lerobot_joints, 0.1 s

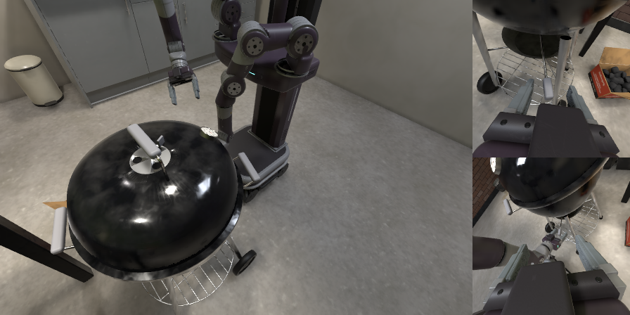R joints 13 27 45 115 -72 -55 16, 372 -83 726, 35 71 -61, 71 -62 -32, 94. L joints -35 93 53 35 50 -56 1, 439 93 418, 79 21 -58, 26 -97 0, 68. Torso joints 554. Camera 753 617 1240, -47 -47 -75, -74 67 4
{"right_j1.pos": 12.9, "right_j2.pos": 27.1, "right_j3.pos": 44.9, "right_j4.pos": 114.6, "right_j5.pos": -71.8, "right_j6.pos": -54.5, "right_j7.pos": 15.8, "right_grip.pos": 100, "left_j1.pos": -35.2, "left_j2.pos": 92.9, "left_j3.pos": 53.0, "left_j4.pos": 35.4, "left_j5.pos": 49.5, "left_j6.pos": -55.8, "left_j7.pos": 1.2, "left_grip.pos": 72, "t1.pos": 554.2}

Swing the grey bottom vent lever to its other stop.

{"right_j1.pos": 12.8, "right_j2.pos": 27.0, "right_j3.pos": 44.9, "right_j4.pos": 114.6, "right_j5.pos": -71.8, "right_j6.pos": -54.5, "right_j7.pos": 15.7, "right_grip.pos": 100, "left_j1.pos": -39.3, "left_j2.pos": 86.0, "left_j3.pos": 59.4, "left_j4.pos": 40.5, "left_j5.pos": 51.2, "left_j6.pos": -58.5, "left_j7.pos": 5.7, "left_grip.pos": 99, "t1.pos": 554.3}
